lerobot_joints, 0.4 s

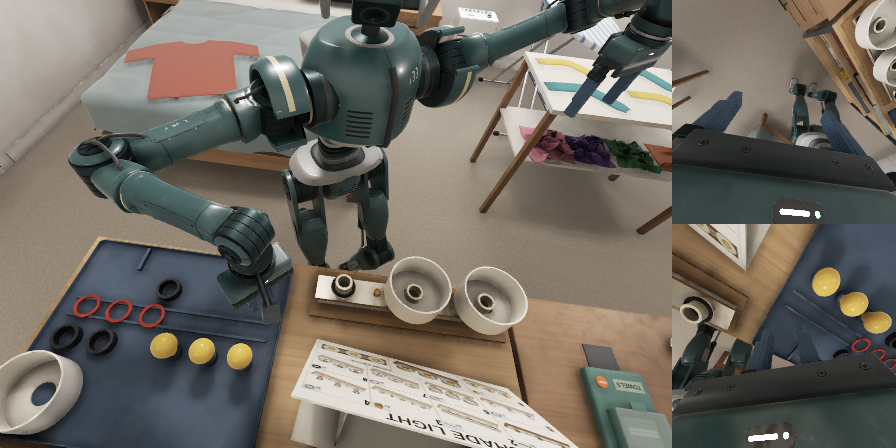R joints 79 83 -71 119 -87 97 25, 357 -377 168, 0 0 -100, 20 -98 0, 30. L joints 149 63 -112 102 -57 115 -139, 351 332 401, 0 0 -100, 0 -100 0, 110. Torso joints 436. Base. Camera 609 -397 736, -50 31 -81, 45 89 7
{"right_j1.pos": 78.9, "right_j2.pos": 83.4, "right_j3.pos": -71.2, "right_j4.pos": 119.4, "right_j5.pos": -87.4, "right_j6.pos": 97.4, "right_j7.pos": 24.5, "right_grip.pos": 27, "left_j1.pos": 148.7, "left_j2.pos": 62.7, "left_j3.pos": -111.6, "left_j4.pos": 101.7, "left_j5.pos": -57.3, "left_j6.pos": 115.0, "left_j7.pos": -138.6, "left_grip.pos": 100, "t1.pos": 435.8, "forward.pos": 0.0, "left.pos": 0.0, "turn_left.pos": 0.0}

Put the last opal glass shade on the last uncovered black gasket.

{"right_j1.pos": 76.0, "right_j2.pos": 95.3, "right_j3.pos": -70.5, "right_j4.pos": 110.4, "right_j5.pos": -87.0, "right_j6.pos": 94.8, "right_j7.pos": 4.1, "right_grip.pos": 27, "left_j1.pos": 148.7, "left_j2.pos": 62.7, "left_j3.pos": -111.7, "left_j4.pos": 101.7, "left_j5.pos": -57.3, "left_j6.pos": 115.0, "left_j7.pos": -138.6, "left_grip.pos": 100, "t1.pos": 435.8, "forward.pos": 0.0, "left.pos": 0.0, "turn_left.pos": 0.0}
